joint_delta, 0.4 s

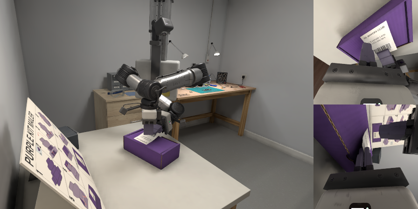R joints 100 -15 -122 75 -130 98 -144, 602 89 83, 81 -48 -34, 29 -17 94, 0. L joints 104 9 -114 54 114 -82 -35, 672 79 116, 0 0 -100, -97 -25 0, 0. Torso joints 398. Base. Camera 1341 214 437, -95 -15 -29, -17 98 4

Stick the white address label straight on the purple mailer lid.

R498499499498499498501499 L473483494520486534536500 B500500500
